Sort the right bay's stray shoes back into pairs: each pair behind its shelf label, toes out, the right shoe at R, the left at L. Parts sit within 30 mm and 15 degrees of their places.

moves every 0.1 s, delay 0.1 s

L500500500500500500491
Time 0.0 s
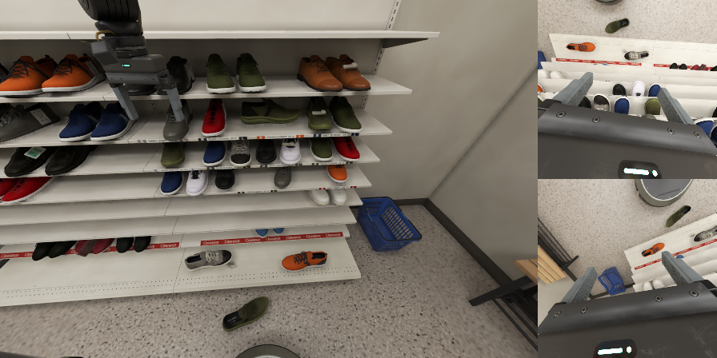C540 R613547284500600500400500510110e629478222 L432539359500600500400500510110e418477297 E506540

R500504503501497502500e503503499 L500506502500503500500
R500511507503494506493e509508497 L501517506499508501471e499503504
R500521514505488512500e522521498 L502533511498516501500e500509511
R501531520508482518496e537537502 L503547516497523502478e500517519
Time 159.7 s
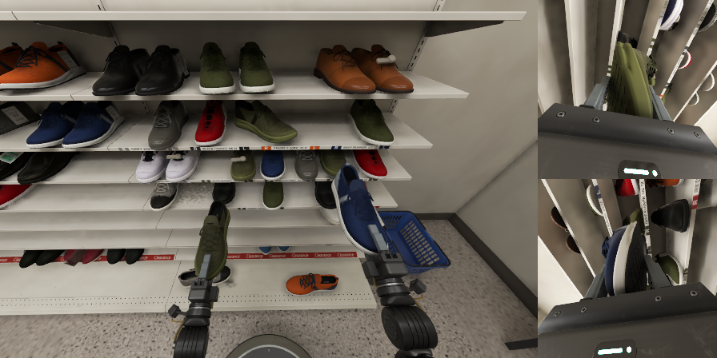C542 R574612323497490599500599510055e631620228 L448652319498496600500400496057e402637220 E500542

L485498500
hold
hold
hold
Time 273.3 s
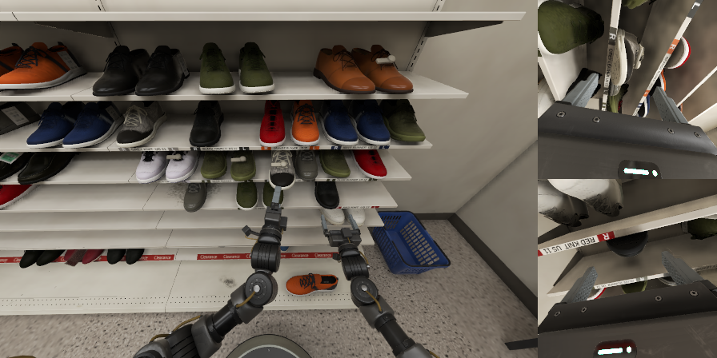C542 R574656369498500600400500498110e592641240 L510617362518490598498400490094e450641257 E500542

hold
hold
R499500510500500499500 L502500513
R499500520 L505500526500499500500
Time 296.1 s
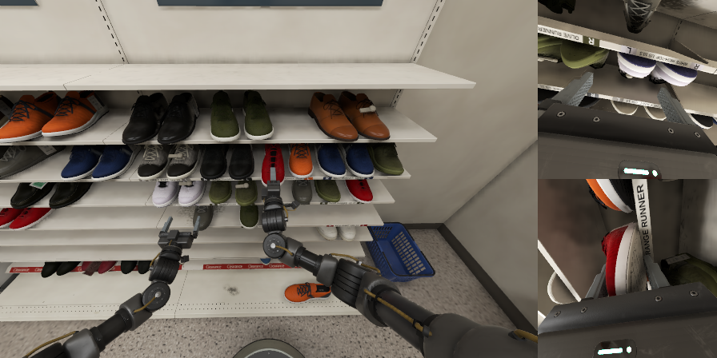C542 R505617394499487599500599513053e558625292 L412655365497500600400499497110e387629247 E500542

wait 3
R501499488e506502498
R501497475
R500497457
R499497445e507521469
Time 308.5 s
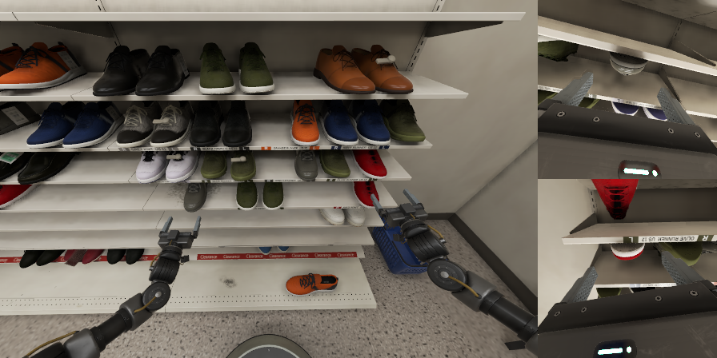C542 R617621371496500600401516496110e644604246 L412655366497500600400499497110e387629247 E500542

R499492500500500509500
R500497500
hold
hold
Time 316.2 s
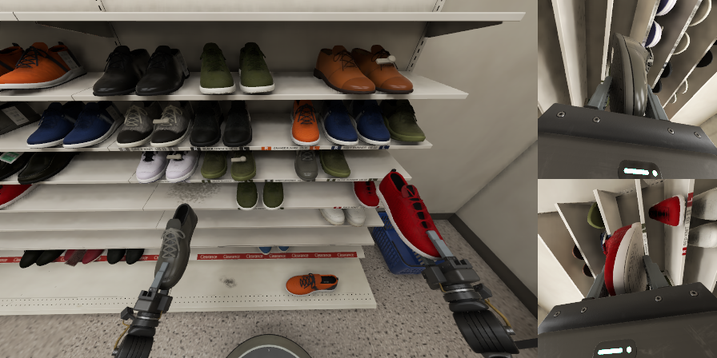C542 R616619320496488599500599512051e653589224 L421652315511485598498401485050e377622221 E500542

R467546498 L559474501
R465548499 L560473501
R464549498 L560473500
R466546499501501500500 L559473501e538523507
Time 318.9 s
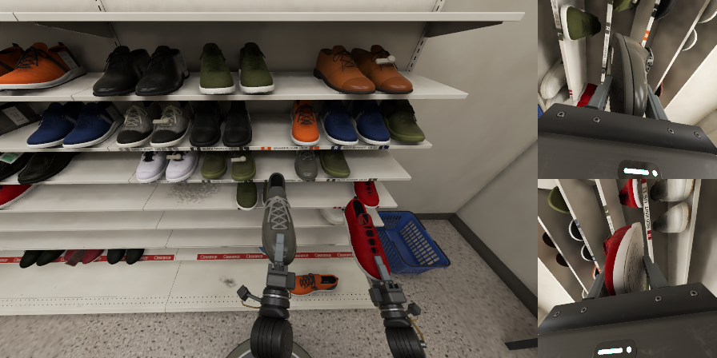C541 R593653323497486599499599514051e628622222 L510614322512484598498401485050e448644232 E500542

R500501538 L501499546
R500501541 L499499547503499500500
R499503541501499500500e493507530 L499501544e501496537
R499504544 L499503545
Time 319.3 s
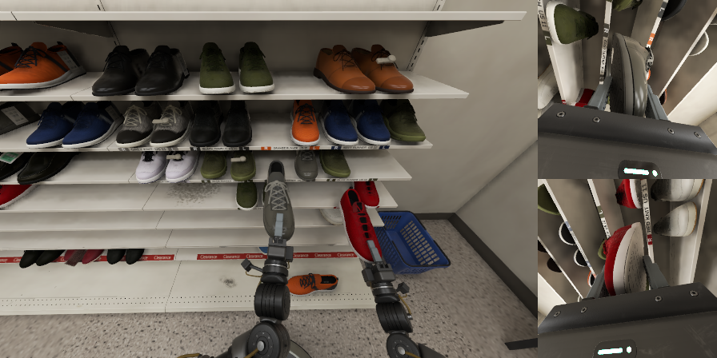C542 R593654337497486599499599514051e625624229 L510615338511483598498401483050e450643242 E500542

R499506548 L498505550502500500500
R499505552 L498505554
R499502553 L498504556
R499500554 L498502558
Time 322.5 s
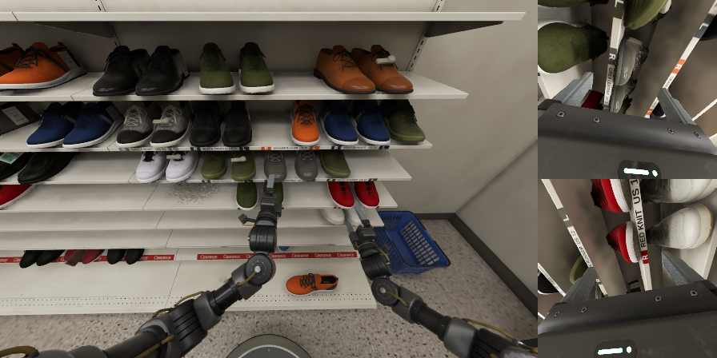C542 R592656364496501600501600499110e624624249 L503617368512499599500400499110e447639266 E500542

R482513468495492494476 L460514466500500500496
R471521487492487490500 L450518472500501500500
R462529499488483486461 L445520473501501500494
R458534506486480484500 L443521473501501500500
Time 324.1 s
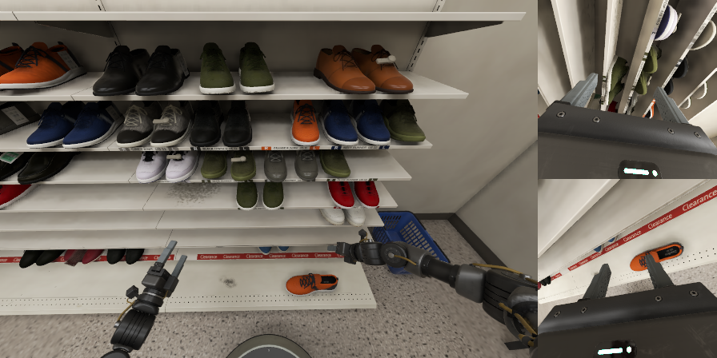C542 R581697349474587543594533489059e632604277 L423646324517499599499400499096e370616224 E500542

R546507489489487477500
R536504492491490482500e498487516
R524502494494494488500
R512501497497497494500 L500500500
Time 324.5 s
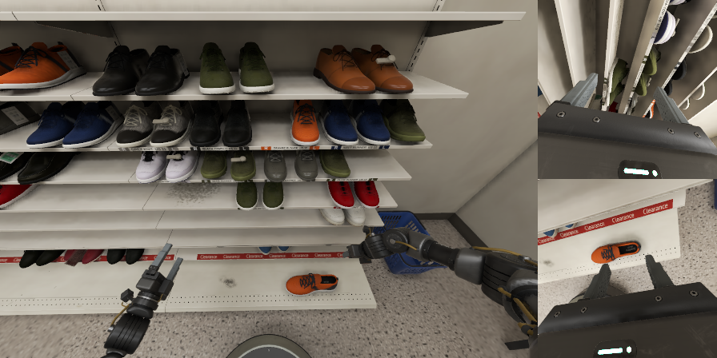C542 R598700345495596528600504503059e633598283 L420647323517499599500400499096e368614223 E500542

R503501498
hold
hold
hold
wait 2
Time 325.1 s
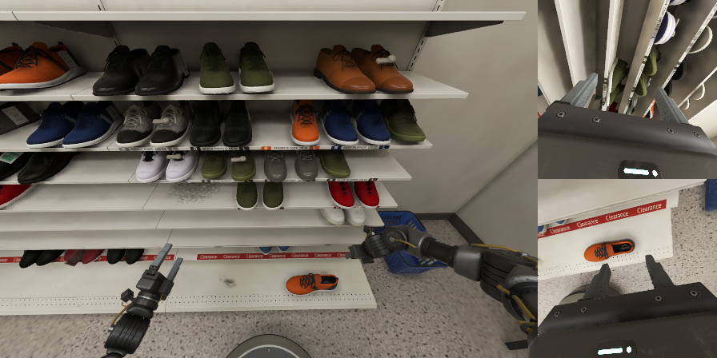C542 R600700344498597526600501505059e632597285 L420647323517499599500400499096e368614223 E500542

R499501501
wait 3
L500500500
R501502500 L500502500
R501506500e500506501 L500507500e500507500
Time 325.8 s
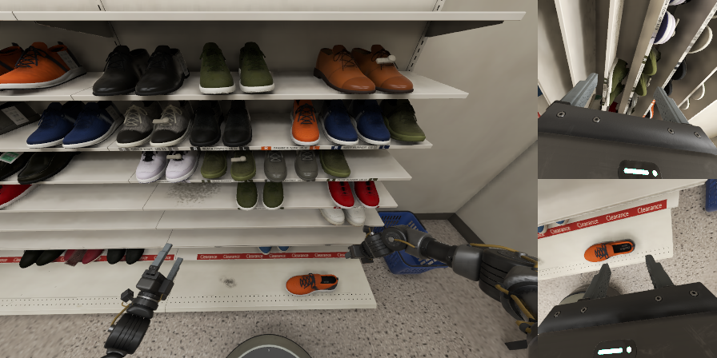C542 R599700345498597526600501505059e632597285 L420647323517499599500400499096e368614223 E500542

R500512500e500512501 L500512500e500513500
R499516500e500518500 L500517500e499518500
R500520500e500521500 L500520500e500520500
R500525499e499524500 L500524500e501523500
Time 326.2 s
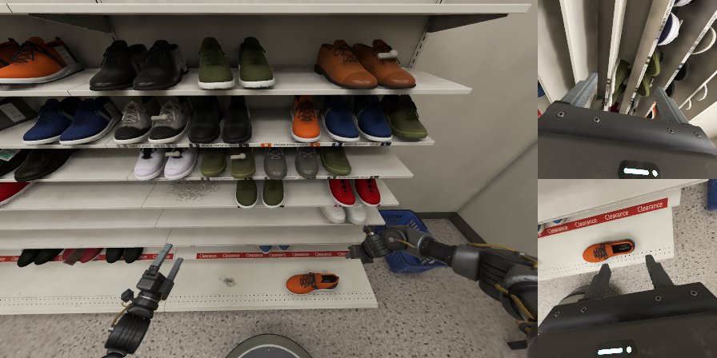C542 R599700345498597526600501505059e632597285 L420647323517499599500400499096e368614223 E500542

R500529500e497526501 L500528500e503525500
R500526500e498524501 L500526500e502524500
R500522500e499522500 L500523500e500522500
R500520500e500521500 L500520500e500521500
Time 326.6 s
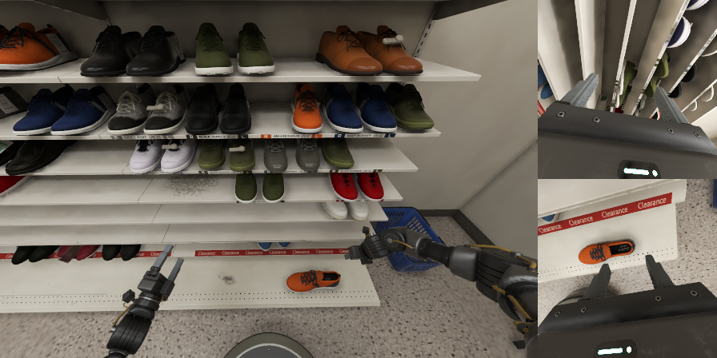C542 R600702344498597526600501505059e631599285 L421649323517499599500400499096e369616223 E500542

R500520500e500521500 L500520500e499521500
R500521500e500522500 L500521500e500521500
R500520500e500521500 L499521500e500521500
R500522500e499522500 L500522500e500521500
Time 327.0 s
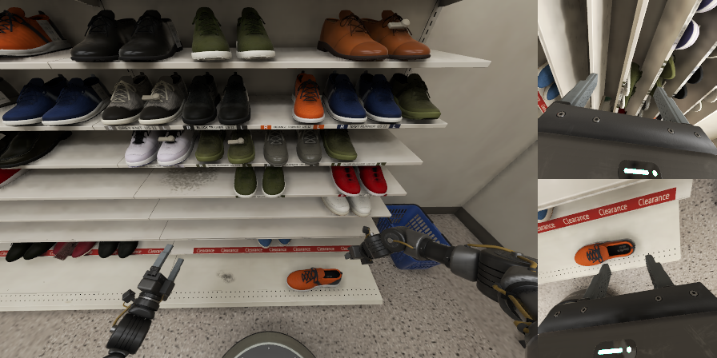C542 R600702345498597526600501505059e631598285 L420649323517499599500400499096e369615223 E500542

R500521500e500521500 L500521500e500521500
R500520500e500521500 L500520500e500521500
R500519500e501520500 L500519500e499520500
R500521500e500522500 L500521500e500522500
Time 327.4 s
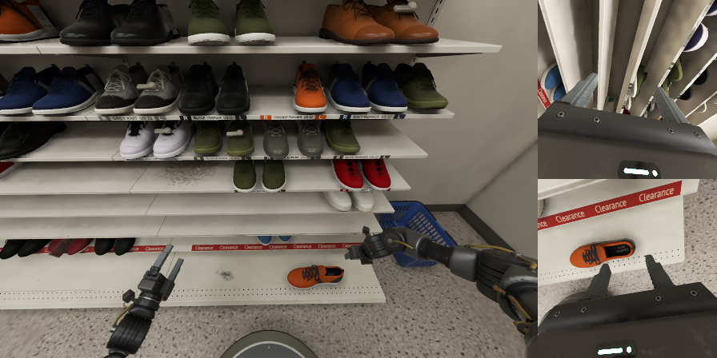C542 R600702345498597526600501505059e631598285 L420649323517499599500400499096e369615223 E500542

R500522500e499522500 L500522500e500522500
R500521500e500521500 L500522500e500521500
R500521500e500521501 L500521500e500521500
R500521500e500521500 L500521500e500521500
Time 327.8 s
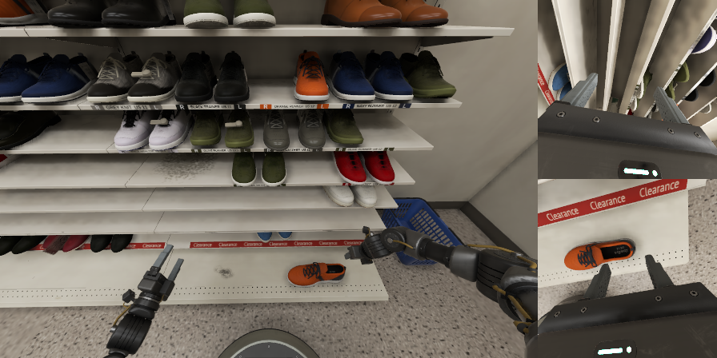C542 R599702345498597526600501505059e631598285 L420649323517499599500400499096e369615223 E500542

R500521500e500521500 L500521500e500521500
R500520500e500521500 L500520500e499520500
R500520500e500521500 L500520500e499521500
R500521500e500522500 L500521500e500522500
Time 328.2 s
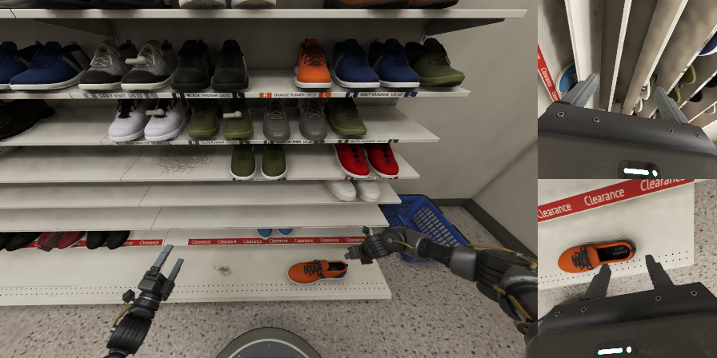C542 R599702345498597526600501505059e631598285 L420649324517499599500400499096e369615223 E500542

R500522500e500522500 L500522500e500522500
R500521500e500521500 L500520500e499521500
R500517500e502519500 L500517500e498519500
R500513500e503516500 L500513500e497516500
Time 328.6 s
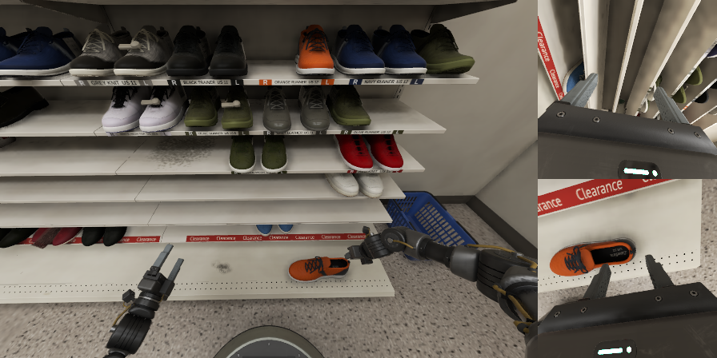C542 R599702345498597526600501505059e631598285 L420648324517499599500400499096e369615223 E500542

R500507500e502509500 L500508500e498510500
hold
hold
hold
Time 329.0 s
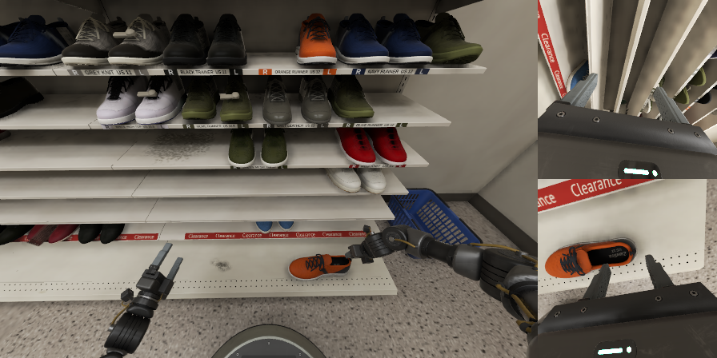C542 R600700345498596526600501505059e632597285 L420647324517499599500400499096e368614223 E500542

hold
hold
R500513500500500499500
R501526501
R500536504
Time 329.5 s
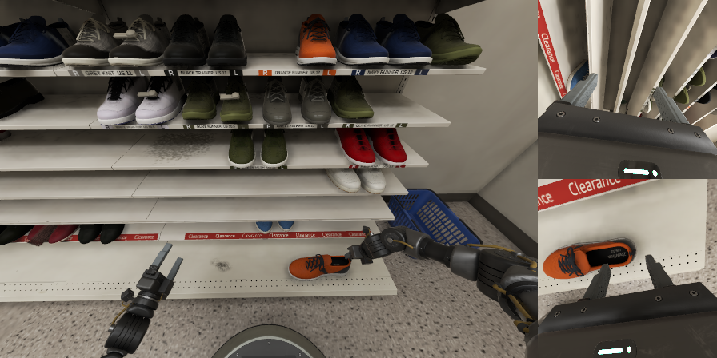C542 R600703345499597526600500505059e631598286 L420647324517499599500400499096e368614223 E500542

R500537507
R499537508
R500536508
R500531508
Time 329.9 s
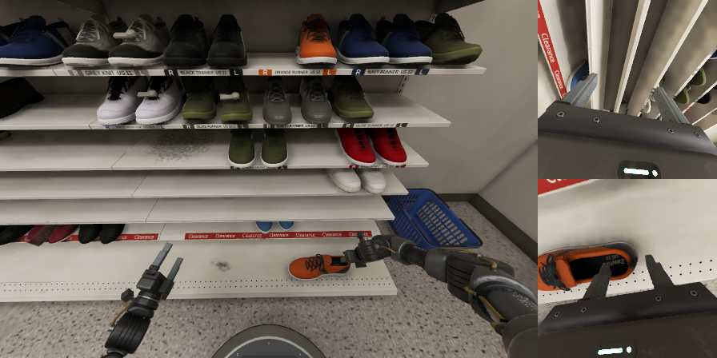C542 R600720348499597526600500505059e618609289 L420647324517499599500400499096e368614223 E500542

R500525507
R499515504
hold
hold
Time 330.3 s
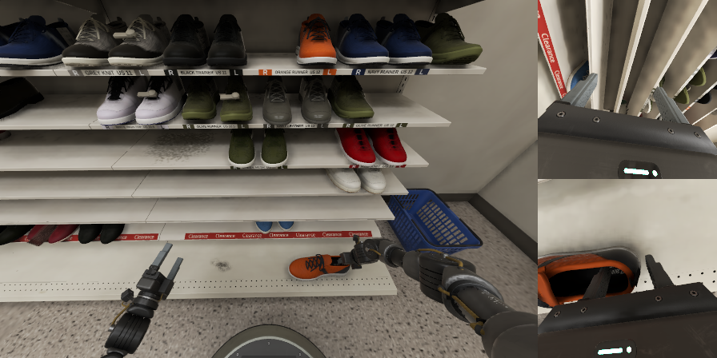C542 R599727350499597526600500505059e609613291 L420647324517499599500400499096e368614223 E500542

R501499500500500500460
R501500500500500500460
R500500500500500500460
R499500500500500500460
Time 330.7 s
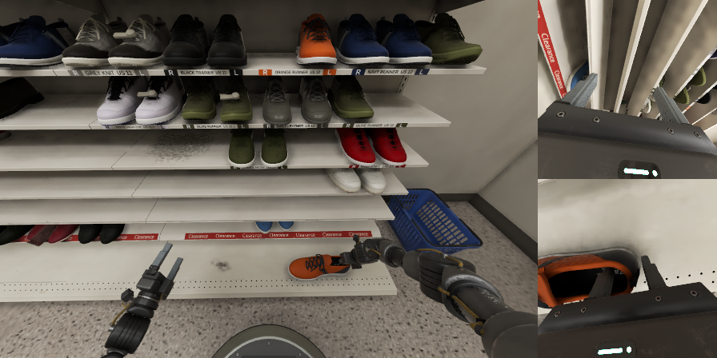C542 R600727350499597526600500505040e609613291 L420647324517499599500400499096e368614223 E500542

R500500500500500500467
R500500500
hold
R500500500500501500500
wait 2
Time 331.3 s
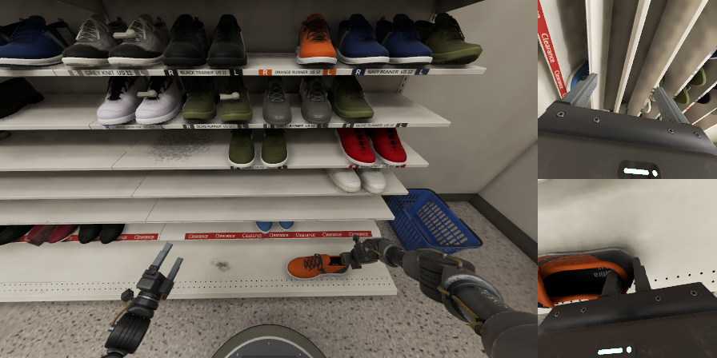C542 R599727350499597526600500505019e609613291 L420647324517499599500400499096e368614223 E500542

R500489501 L508504497499505501500
R500476501500500501500 L519510495498511502500
R498461501 L531516493496519503500
R494454499500499503500 L540522490494525504500
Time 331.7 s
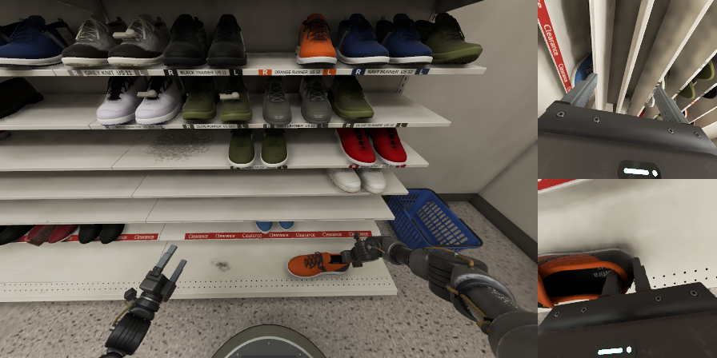C542 R600721350500597526600499504019e613610291 L426650322527502596501400501096e367613223 E500542

R484460497499498505500 L543525487493528505500
R472472493499495508500 L546527485492529505500
R454485488498492512500 L547527485492530505500
R441493484497490515500 L547526484492530505500
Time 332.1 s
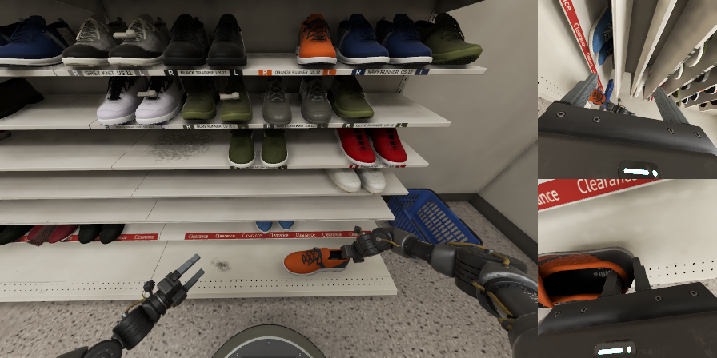C542 R589707347490596524599507511019e625602289 L446661317564514575511401509096e364610234 E500542

R432494481497490516500 L545526483492530505500
R432493478497489516500 L544526483492530505500
R434490476497489516500 L543525483493529505500
R441489476496490515500 L539523484493527505500
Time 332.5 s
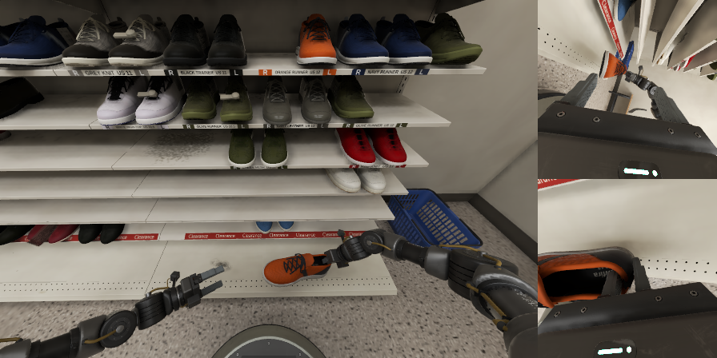C542 R562704338467593517593528525019e621606289 L464672310587525542522403512096e367612249 E500542

R454491480497492513500 L530518487494522504500
R471494487498495509500 L519512492496515503500
R486496493499497505500 L510506495498508502500
L504502498
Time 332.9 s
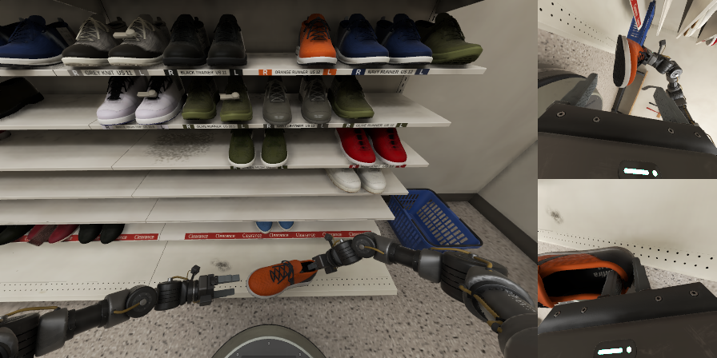C542 R548702332455589511586540532019e619608289 L473677306593530520528405512096e372614259 E500542

hold
R500499500499500502500
hold
hold
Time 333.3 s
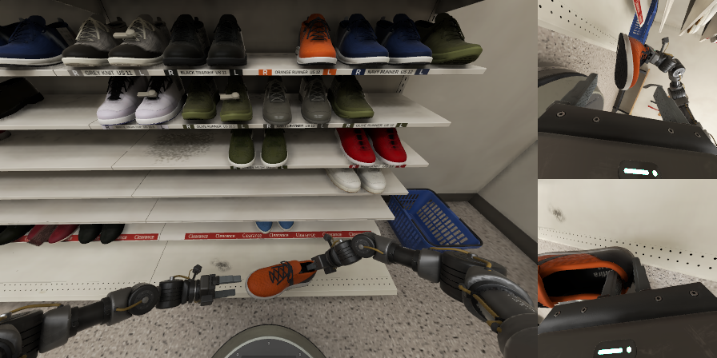C542 R548702332455589510586540532019e619608289 L473677306593531520529405512096e372614259 E500542

hold
R499498500 L500499500
R499496500 L500497500e500495503
R500492500499500502500 L500493500e500492503
R500489500e501489500 L500490500e500489502
R500486500e501486500 L500487500e500487501
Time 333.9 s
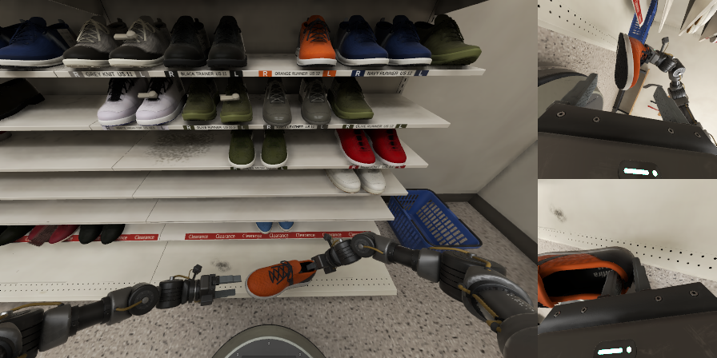C542 R548702332454588510586540532019e619608289 L474677306593531520529405512096e372613260 E500542

R500482500e501482500 L500483500e500483500
R500479500e501479499 L500480500e500480500
R500476499e502477499 L500477500e500478500
R500474499e503476499 L500475500e499477500
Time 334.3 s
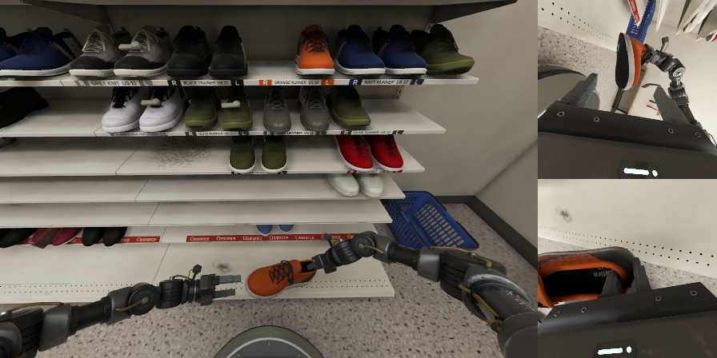C542 R548701332454588510586541532019e619607289 L474677306593531520529405512096e371613260 E500542

R500472500e504475499 L500473500e498476500
R500473500e503476499 L500474500e498476500
R500476500e501478499 L500477500e500478500
R500478499500500502500e501479499 L500479500e501479500
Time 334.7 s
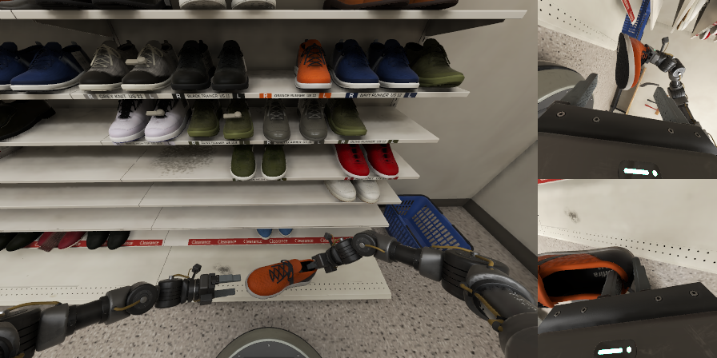C542 R548700332454588510586541532019e619607290 L473675306593531520529405512096e371612260 E500542

R499478499e501479499 L500480499e501479500
R500478500e501478500 L500479499e500479500
R500477500e500478500 L500478500e500479500
R500478500e500478500 L500478500e501479500
